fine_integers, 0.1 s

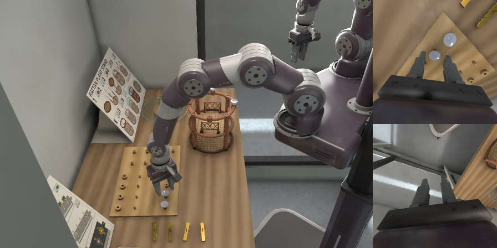R 290 -273 309, 0 0 -100, 34 94 0, 29. L 391 445 57, 0 0 -100, 32 95 0, 42. Base. Camera -238 949 1010, 54 -55 -63, -74 -67 -5
29010,-27287,30873,5440,30910,56,2914,39120,44507,5708,-5145,-30955,5,4233,0,0,0

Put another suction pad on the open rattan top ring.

29018,-27258,30884,5444,30908,53,2914,39156,44486,3930,-5143,-30966,-16,4233,8,-9,5
